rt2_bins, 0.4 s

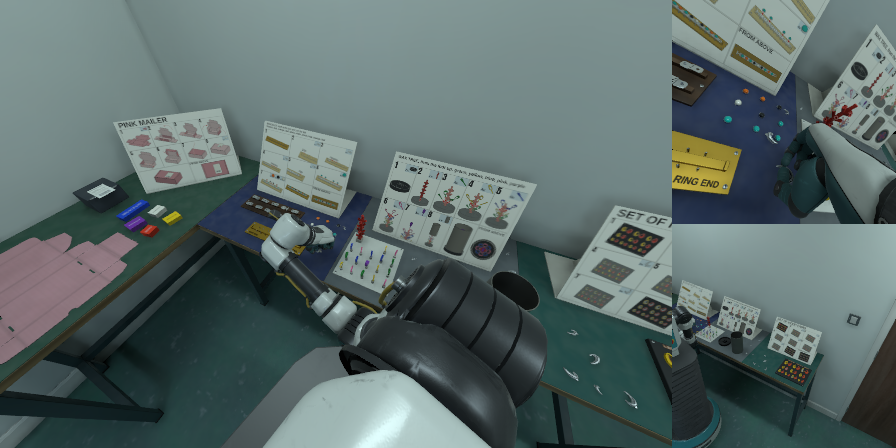R 395 -371 36, 0 0 -100, -4 -100 0, 0, tips 18 37 106, 19 54 109, 7 44 68, -10 41 60, -22 40 55. Base. Head -48 47. Camera 47 -63 664, 45 -51 -74, -75 -66 0

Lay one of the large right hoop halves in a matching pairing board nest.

0 148 71 153 128 127 124 255 128 128 128 128 128 128 128 128 128 128 128 128 128 128 128 128 128 128 128 128
